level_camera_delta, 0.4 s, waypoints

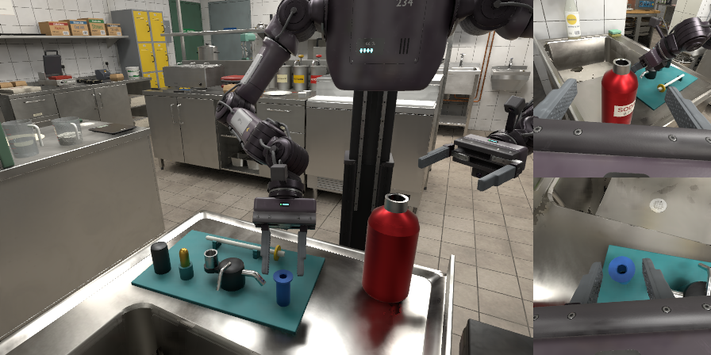R 18 360 466, -8 73 -68, -99 0 11, 49. L 330 225 557, -89 17 -42, -43 -1 90, 110. Base. Camera 1299, -1 38 93, 100 3 0

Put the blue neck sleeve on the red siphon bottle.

R500506496499500501500 L501500499500501500500 B500500500
